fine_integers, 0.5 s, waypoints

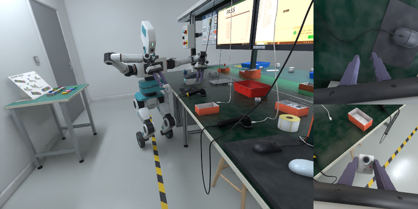R 534 -86 923, 61 22 -76, 33 -94 0, 44. L 305 423 820, -3 -13 -99, 10 -99 13, 36. Base. Camera 1615 -579 1207, -87 34 -35, 39 91 -10
53419,-8615,92256,-28010,-4825,-10350,4391,30510,42334,82006,30071,1409,-488,3575,0,0,0

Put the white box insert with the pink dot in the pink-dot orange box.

53422,-8608,92275,-28016,-4824,-10355,3425,30686,61855,81878,30934,-628,970,3575,-17,-4,-1
